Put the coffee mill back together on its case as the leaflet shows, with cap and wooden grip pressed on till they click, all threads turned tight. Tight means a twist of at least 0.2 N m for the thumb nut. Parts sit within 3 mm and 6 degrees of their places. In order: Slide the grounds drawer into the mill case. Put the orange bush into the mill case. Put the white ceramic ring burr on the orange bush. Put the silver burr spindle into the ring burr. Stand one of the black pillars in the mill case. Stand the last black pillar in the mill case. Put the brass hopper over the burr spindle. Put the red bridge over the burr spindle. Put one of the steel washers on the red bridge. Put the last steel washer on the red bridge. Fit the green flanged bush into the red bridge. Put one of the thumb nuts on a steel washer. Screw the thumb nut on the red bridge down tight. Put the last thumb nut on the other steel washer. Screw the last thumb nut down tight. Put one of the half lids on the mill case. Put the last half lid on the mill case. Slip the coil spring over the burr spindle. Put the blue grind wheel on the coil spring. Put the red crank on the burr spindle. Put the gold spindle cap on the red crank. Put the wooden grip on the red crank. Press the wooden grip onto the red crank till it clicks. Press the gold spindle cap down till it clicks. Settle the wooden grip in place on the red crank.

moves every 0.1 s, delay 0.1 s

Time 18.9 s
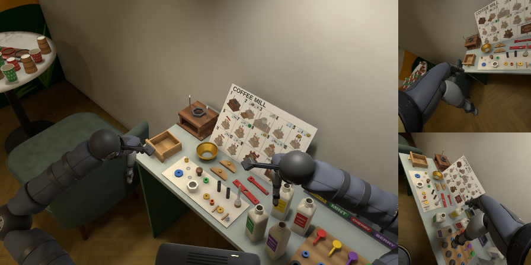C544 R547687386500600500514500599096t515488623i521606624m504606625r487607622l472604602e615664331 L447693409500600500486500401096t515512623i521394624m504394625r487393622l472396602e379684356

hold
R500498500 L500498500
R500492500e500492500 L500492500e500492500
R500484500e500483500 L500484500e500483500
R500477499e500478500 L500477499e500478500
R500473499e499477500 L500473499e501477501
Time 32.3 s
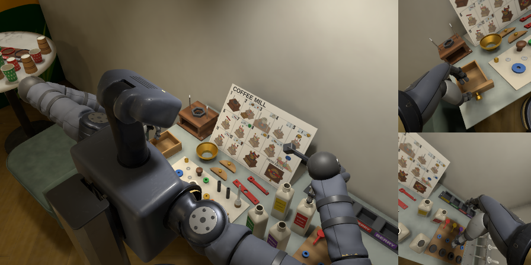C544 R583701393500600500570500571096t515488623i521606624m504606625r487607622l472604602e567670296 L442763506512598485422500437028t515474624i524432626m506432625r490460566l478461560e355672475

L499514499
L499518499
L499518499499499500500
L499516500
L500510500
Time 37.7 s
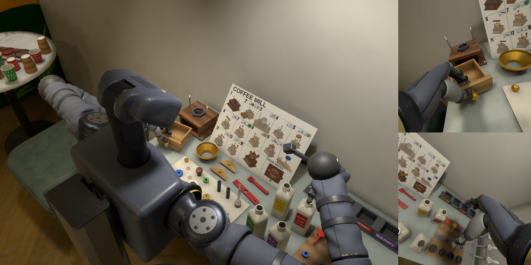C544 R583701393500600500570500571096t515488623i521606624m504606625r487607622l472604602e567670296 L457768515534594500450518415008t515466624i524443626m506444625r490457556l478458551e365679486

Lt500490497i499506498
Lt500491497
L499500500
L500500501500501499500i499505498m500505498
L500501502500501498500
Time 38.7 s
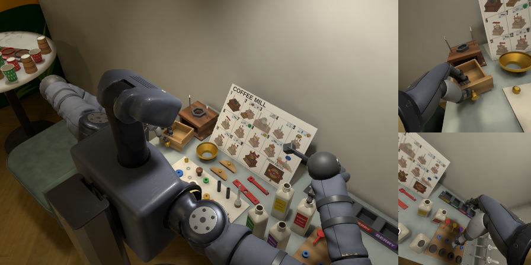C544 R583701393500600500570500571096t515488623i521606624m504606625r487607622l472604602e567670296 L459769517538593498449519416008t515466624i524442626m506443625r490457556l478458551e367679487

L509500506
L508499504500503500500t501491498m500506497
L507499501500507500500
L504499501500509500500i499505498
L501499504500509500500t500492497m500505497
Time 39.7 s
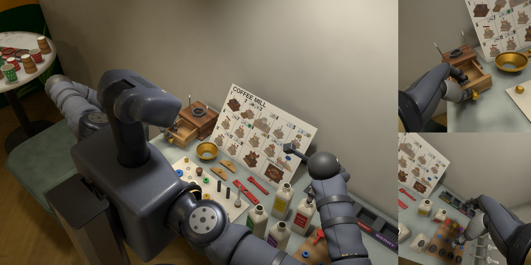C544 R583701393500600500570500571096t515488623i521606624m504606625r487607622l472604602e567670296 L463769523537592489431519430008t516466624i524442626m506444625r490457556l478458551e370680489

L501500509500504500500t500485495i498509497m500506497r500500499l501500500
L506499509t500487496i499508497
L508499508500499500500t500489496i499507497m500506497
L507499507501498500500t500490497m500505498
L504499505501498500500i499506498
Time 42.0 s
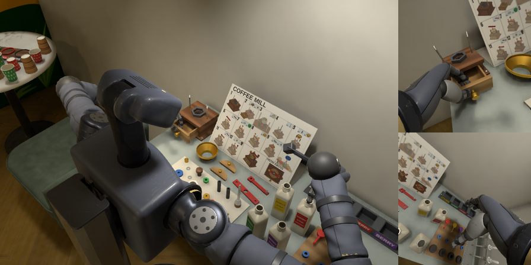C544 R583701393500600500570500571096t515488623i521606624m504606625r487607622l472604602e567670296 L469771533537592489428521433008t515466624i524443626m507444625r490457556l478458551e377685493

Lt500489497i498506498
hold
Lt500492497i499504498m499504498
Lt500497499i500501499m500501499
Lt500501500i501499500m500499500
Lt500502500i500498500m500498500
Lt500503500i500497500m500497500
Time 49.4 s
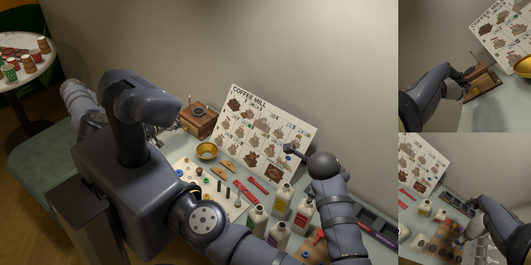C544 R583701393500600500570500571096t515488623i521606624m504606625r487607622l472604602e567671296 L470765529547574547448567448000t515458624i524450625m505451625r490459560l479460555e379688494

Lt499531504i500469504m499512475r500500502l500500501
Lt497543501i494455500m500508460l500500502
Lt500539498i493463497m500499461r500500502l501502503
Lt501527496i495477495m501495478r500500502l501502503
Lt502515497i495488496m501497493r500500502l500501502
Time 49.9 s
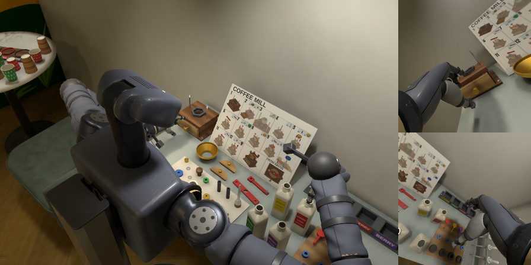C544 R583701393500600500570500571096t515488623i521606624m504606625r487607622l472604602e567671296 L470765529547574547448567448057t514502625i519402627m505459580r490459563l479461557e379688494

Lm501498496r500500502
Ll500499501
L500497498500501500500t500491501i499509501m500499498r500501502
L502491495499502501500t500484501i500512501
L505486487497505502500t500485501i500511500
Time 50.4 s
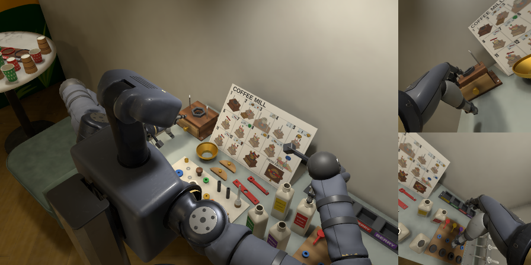C544 R583701393500600500570500571096t515488623i521606624m504606625r487607622l472604602e567671296 L470764529548574547447567448063t515507624i515403626m506456574r490459566l479461559e379688494

L509485476496509503500t500488500
L513488465494512505500t500487500i500508499
L516490457492515507500t500487500i500512500
L518492454492517507500t500488500i500513500
L519494453492517508500t500490500i500512500e504494503
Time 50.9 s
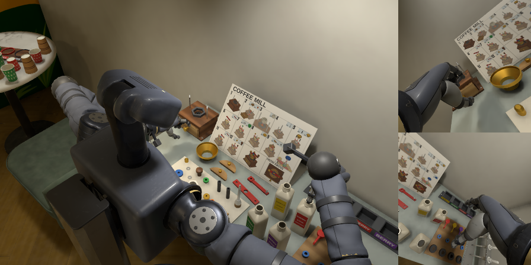C544 R583701393500600500570500571096t515488623i521606624m504606625r487607622l472604602e567671296 L477758512548583529431556454033t515485624i515419625m506456574r490460566l479461559e374684492

L519496453492517509500t500492500i500512500
L520497452493517509500t500500499i500504500
L519499451494517509500t501486497i502516497m500500498r500500498l500500498
L519499452494517510500t500499500i500502500m501500500r499500500l501500500
L520499452494518510500t501487498i501514497m500500499r500500499l500500499
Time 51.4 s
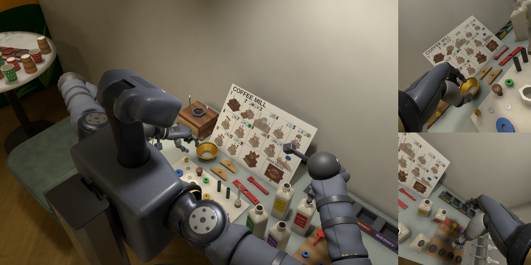C544 R583701393500600500570500571096t515488623i521606624m504606625r487607622l472604602e567670296 L487757485539592504412538472012t515473623i516436624m506456573r490460565l479461559e379682495

L521500452495518510500t500503501i499495501m500500501r500500501l500500501
L520501452496517511500i499496501e551491518
L520502452497517512500
L519504452497517512500
L519505453498516511500
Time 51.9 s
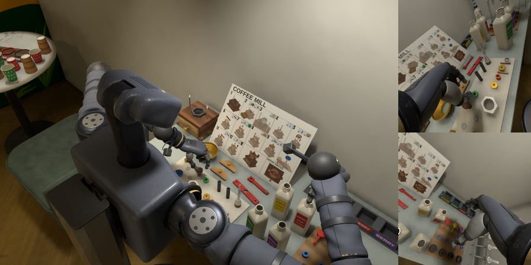C544 R583701393500600500570500571096t515488623i521606624m504606625r487607622l472604602e567671296 L498758458518598487402518501014t515474624i515433625m506456574r490460566l478461559e404677505

L518507455499515510500
L517509460500514509500e570485492
L513512468500511508500e558490489
L509515478500507505500e540500490
L504516488499504503500
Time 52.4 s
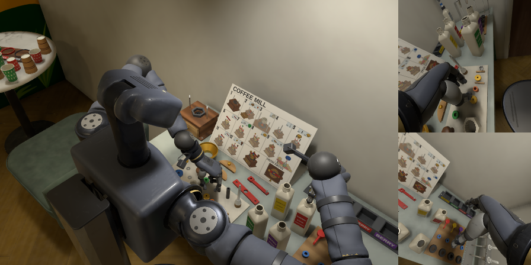C544 R584701393500600500570500571096t515488623i521606624m504606625r487607622l472604602e567670296 L506763438497599484403501525014t515474624i515433625m506456574r490460566l478461559e440670504

L501514496
L499510500
hold
hold
hold
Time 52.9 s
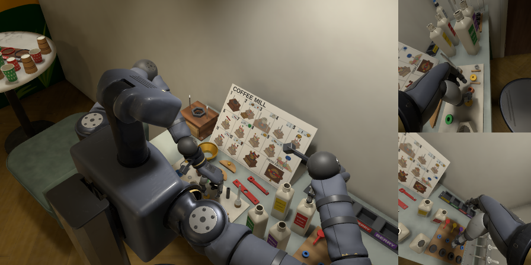C544 R583701393500600500570500571096t515488623i521606624m504606625r487607622l472604602e567670296 L506768436495598483404500527014t515474624i515433625m506456574r490460566l478461559e446673502

hold
L500500500
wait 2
L501503500
L501508500
L501514500
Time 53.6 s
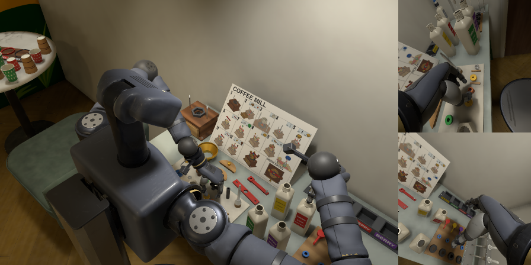C544 R583701393500600500570500571096t515488623i521606624m504606625r487607622l472604602e567670296 L507769436495598483404500527014t515474624i515433625m506456574r490460566l478461559e446674502

L501518501
L501518501
L501516501
L500511500
L500505500
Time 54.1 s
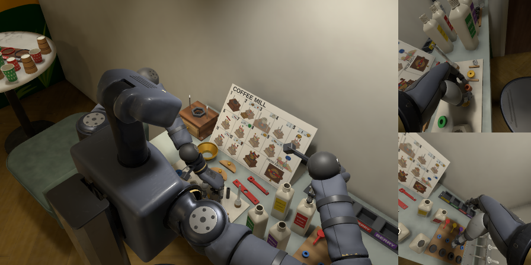C544 R583701393500600500570500571096t515488623i521606624m504606625r487607622l472604602e567670296 L507778436495598483404500527014t515474624i515433625m506456574r490460566l478461559e446682502

L500501500
hold
L500500500
hold
Lt500496500i500504500
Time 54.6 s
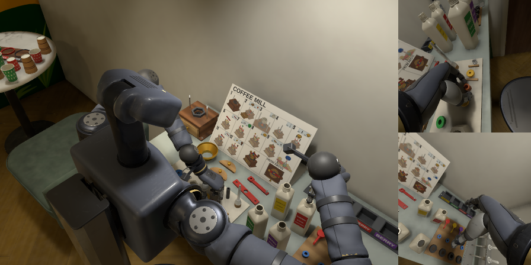C544 R583701393500600500570500571096t515488623i521606624m504606625r487607622l472604602e567670296 L507779436495598483404500527014t515474624i515433625m506456574r490460566l478461559e446683502

Li500505500
Lt499496500i500505500
Lt499496500i500506500
Lt500497500i501506500
Lt500501500i500502500
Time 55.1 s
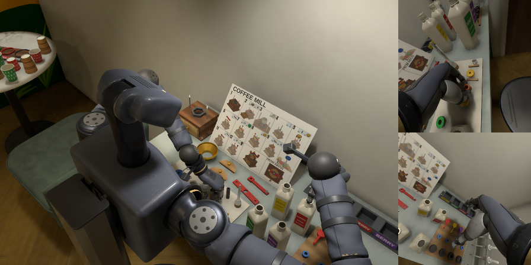C544 R583701393500600500570500571096t515488623i521606624m504606625r487607622l472604602e567670296 L507779436495598483404500527007t515469624i515439626m506456574r490460566l478461559e446683502

Lt501496499i501506498m500500499r500500499
Lt501490497i501510496m500500497r500500497l501500497
Lt501485496i502513495
Lm500500497r500500497
Lt501485496i502512496m500500497r500500497l501500498
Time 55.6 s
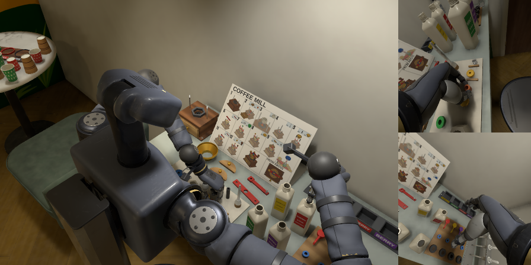C544 R583701393500600500570500571096t515488623i521606624m504606625r487607622l472604602e567670296 L507779436495598483404500527005t515469624i516442625m506456572r490460563l479461557e446683502

Lm500500497l501500498
Lm500500497r500500497l500500498
Lm500500497r500500497l500500498
hold
Lt501487496m500500497r500499498l500499498
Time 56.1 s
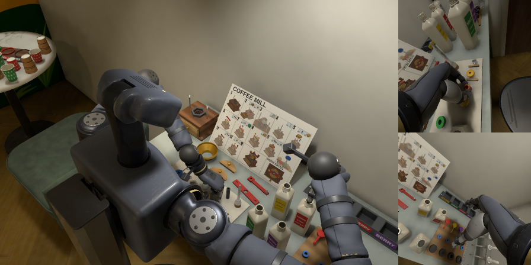C544 R583701393500600500570500571096t515488623i521606624m504606625r487607622l472604602e567670296 L507779436495598483404500527005t515468624i516441625m506456567r490460559l479461554e446683502

hold
L500497500m500500497r500499498
L500493500
L499487502500499499500m500499498r499499499l500499499
L499482505500497499500
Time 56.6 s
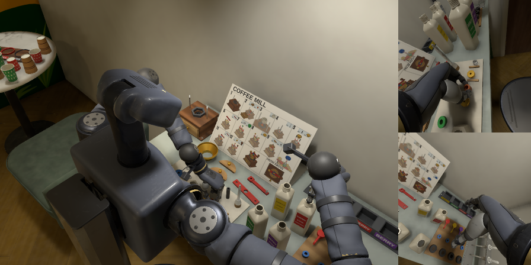C544 R583701393500600500570500571096t515488623i521606624m504606625r487607622l472604602e567670296 L507777436495598483404500527005t515468624i516441625m507456564r490459557l479460552e446682502

L498475515500492500500e488477505
L497471527500486501500r500498499l500499499e477474508
Re500499500 L495471539500480500500e460483509
L494475547500475500500e451491509
L493479552500473500500e448499506
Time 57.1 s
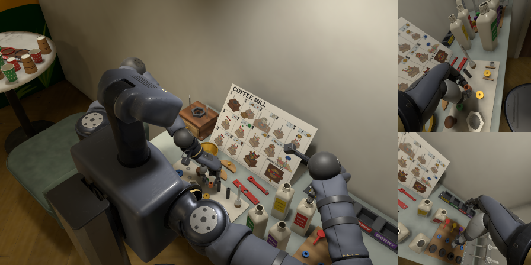C544 R584701393500600500570500571096t515488623i521606624m504606625r487607622l472604602e567670296 L506763449500598483400500502005t515468624i516441625m507455563r490457556l478458551e434673505

L493482553500473500500e452504502
L493485554500472501500
L494486554500472501500
L494487555501472500500
L493488555501471500500
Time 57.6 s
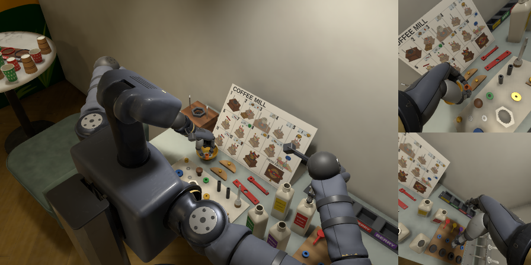C544 R583701393500600500570500571096t515488623i521606624m504606625r487607622l472604602e567671296 L502754478508598484412500453005t515468624i516441625m507455563r490457556l478458551e411672506

L493490555500471500500e486495498
L494491555500471500500e492493499
L494491555501471500500
L494492555500471501500
L494493555500471501500
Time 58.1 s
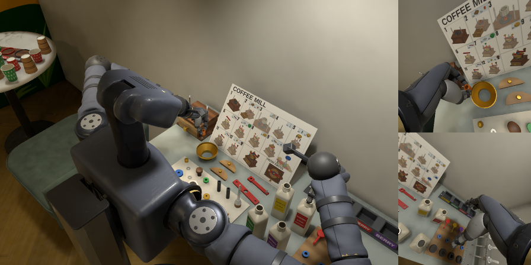C544 R583701393500600500570500571096t515488623i521606624m504606625r487607622l472604602e567671296 L498748508516598491449500414005t515468624i516441625m507455563r490457556l478458551e404671505

L494494555501471500500e510497502
Re500499500 L494496555501471500500e514497502
L494499555500471500500e517498502
L494503552500473500500
L496505547501476500500
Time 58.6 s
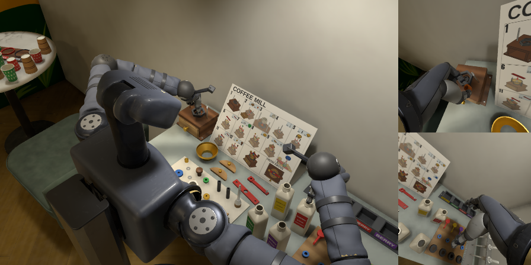C544 R583701393500600500570500571096t515488623i521606624m504606625r487607622l472604602e567671296 L494747538518598499501499400005t515468624i516441625m507455563r490457556l478458551e409670506

L496513535501481501500
L497518523501488501500
L499518511500494500500
L500515503
L500508500
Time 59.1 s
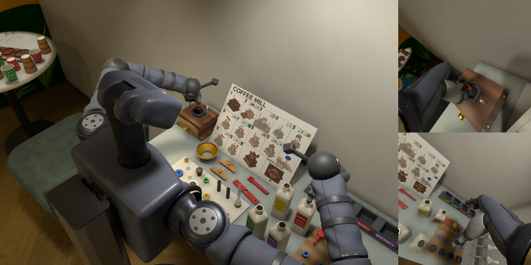C544 R583701393500600500570500571096t515488623i521606624m504606625r487607622l472604602e567671296 L493754552517598504526499403005t515468624i516441625m507455563r490457556l478458551e419675506

hold
hold
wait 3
L499500499
L498500499
L497501499500500499500
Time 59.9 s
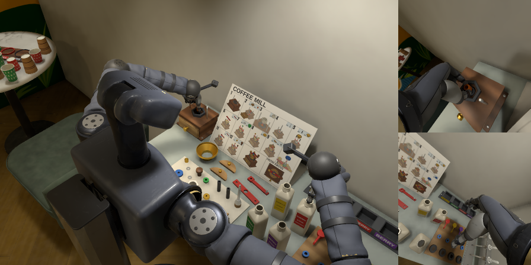C544 R583701393500600500570500571096t515488623i521606624m504606625r487607622l472604602e567671296 L493756552517598504525499403005t515468624i516441625m507455563r490457556l478458551e419676506

L498503499500500497500
L498505499501500494500
L498507499502500491500
L497508499503500489500e486504499
L498507498502500490500
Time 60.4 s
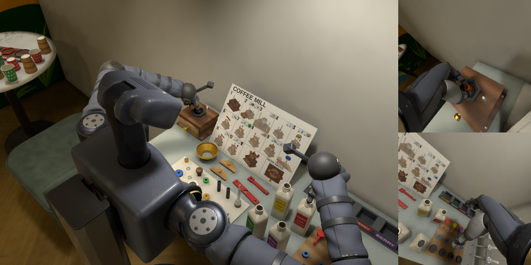C544 R583701393500600500570500571096t515488623i521606624m504606625r487607622l472604602e567671296 L492758552527596506525499403005t515468624i516441625m507455563r490457556l478458551e415677506

L498505499502500493500
L499504499t500486496
L500502501
L500502501500500499500
L500502500
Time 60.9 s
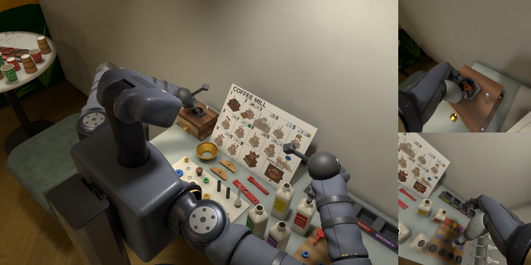C544 R583701393500600500570500571096t515488623i521606624m504606625r487607622l472604602e567670296 L492760552535593509525499403005t515468624i516441625m507455563r490457556l478458551e411679506

L498502499
L498501499
L497500499
L498500499500500501500
L499500500499500505500
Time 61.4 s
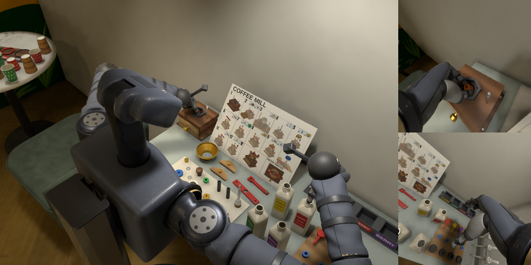C544 R584701393500600500570500571096t515488623i521606624m504606625r487607622l472604602e567670296 L491761552536593509525499403004t516467624i516441625m507455563r490457556l478458551e410679506

L501500500498500508500
L502500500497500510500
L503500501497500510500
L503501501498500509500
L502501501498500507500
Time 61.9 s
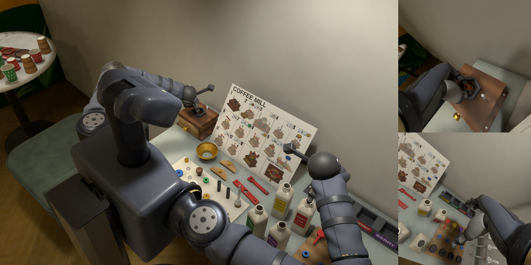C544 R583701393500600500570500571096t515488623i521606624m504606625r487607622l472604602e567670296 L492761552522598505525499403005t516467624i516441625m507455563r490457556l478458551e416678506

L501501500499500504500
L500501500500500500500
hold
hold
Lt499490497i502510497
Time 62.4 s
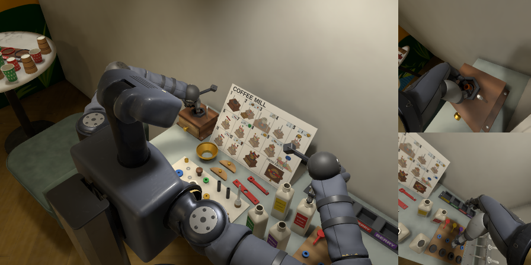C544 R583701393500600500570500571096t515488623i521606624m504606625r487607622l472604602e567670296 L492761552518598503525499403005t516467624i516441625m507455563r490457556l478458551e420678506

Lt500497499i501504499
Lt500501500i500499500
Lt500502500i499498500
L500500500t500504500i499496500
hold
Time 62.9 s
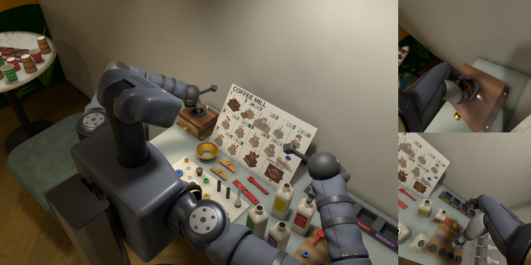C544 R583701393500600500570500571096t515488623i521606624m504606625r487607622l472604602e567670296 L492761552518598503525499403006t517468624i516440626m507455563r490457556l478458551e420678506

Lt499504500i499496500
Lt498505500i499495500
Lt498505501
Lt498506501i499494501
L499498500i499493501
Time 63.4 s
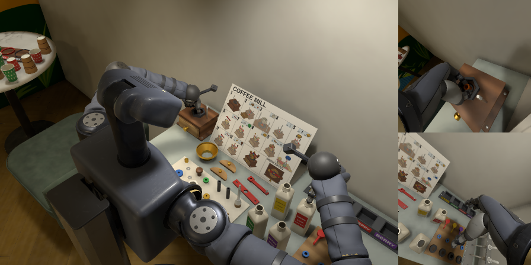C544 R584701393500600500570500571096t515488623i521606624m504606625r487607622l472604602e567670296 L492761552518598504525499403007t517469623i516439624m507455563r490457556l478458551e420678506

L499492500t498507501
L499484500i499492502
L499471500t498507502e493485501
L500462500t499498500i500501500m500502511r500503510l501503509e493481500
L501458500t500490498i501509497m500502510r500503509l501503508e490480499
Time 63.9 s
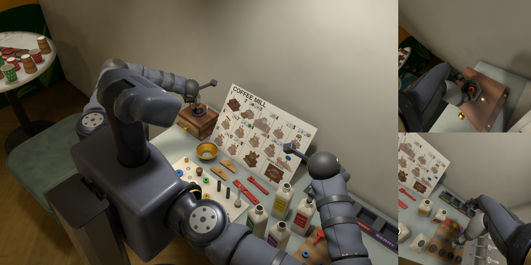C544 R583701393500600500570500571096t515488623i521606624m504606625r487607622l472604602e567670296 L492753552518598504525499403018t515476625i515431626m507455563r490457556l478458551e418675506

L500461500t500496499i500503499m500501510r500502508e492483499
L500470500m500499503r500500502
L500480500m500499502r500500502l500500501
L500491500r500500501
L500497500
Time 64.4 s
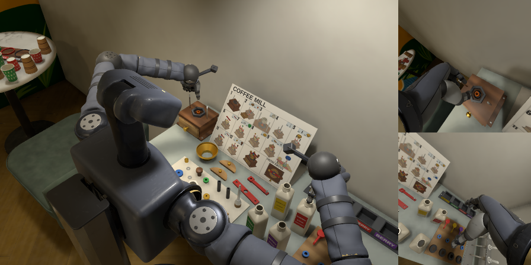C544 R583701393500600500570500571096t515488623i521606624m504606625r487607622l472604602e567671296 L492737552518598503525499403011t515471624i515435625m507456574r490460566l479461559e414667506

hold
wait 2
Lt500501501i500498501
Lt500510502i500488502m499499510
Lt500524502i503475502m498487533
Lt501533500i507467499m498462547
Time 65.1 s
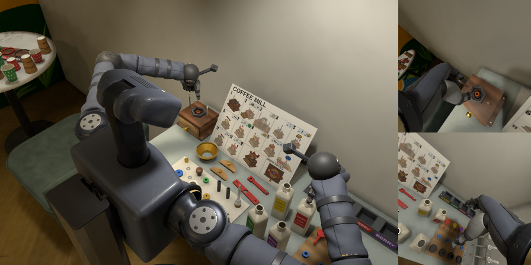C544 R583701393500600500570500571096t515488623i521606624m504606625r487607622l472604602e567671296 L492736552518598503525499403020t514477625i515427627m506456581r490460566l478461559e414667506

Lt501531497i505473497m498446538
Li506484497m502451518
Lm502472503
Lm502488499
hold
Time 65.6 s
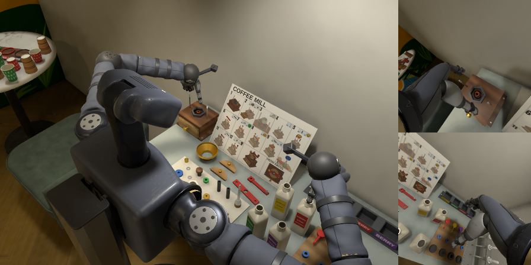C544 R583701393500600500570500571096t515488623i521606624m504606625r487607622l472604602e567671296 L492736552518598503525499403096t515512623i523395625m506396626r490460566l478461559e414667506

L500497498500502500500t500493502i500509501m500508500
L500492493500505500500t500489501i500512501m500512500
L499491484500511501500t500487501i500512500m500512500
L498494472500519502500t500489500i500509500m500512500
L498499462500526502500t499490500i500510500m500512500
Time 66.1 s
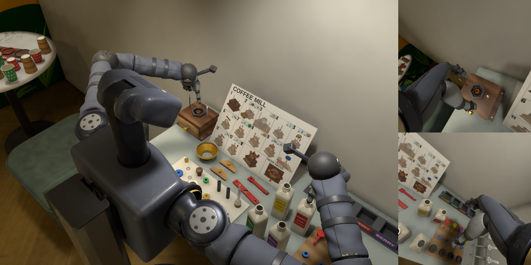C544 R584701393500600500570500571096t515488623i521606624m504606625r487607622l472604602e567671296 L492734547517599501513499401077t516500625i523408626m506407625r490460566l478461559e411666506

L498504455500531502500i500504500m500506500e472499495
L498507452501534502500t500490500i500504500m500503500r500500499e472499494
L497509450501535503500t500499500m500503500r500500501
L497511449501535503500t500498500i500504500r500500501
L498512450501535502500t500493499m500504499r500500499
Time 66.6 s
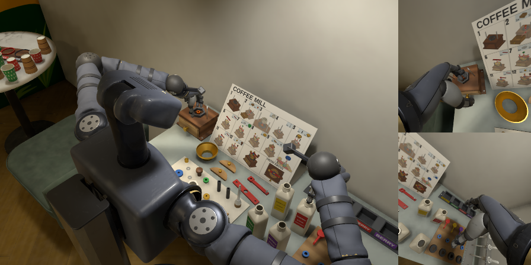C544 R583701393500600500570500571096t515488623i521606624m504606625r487607622l472604602e567671296 L491737522511599495455500411058t515489625i523416626m506417625r490460566l478461559e397666503

L498513450501536502500t501478497i499510499m500510498r500500497l501499498
L498513450501536502500t500498500i500502500m500502500r500500499l501500500e492502497
L498514449501535501500t500506501i500498500m500498501r500500501l500500501e495499499
L498514449502535501500t500512501e501502500
L497516449502535501500m500497500e503506502
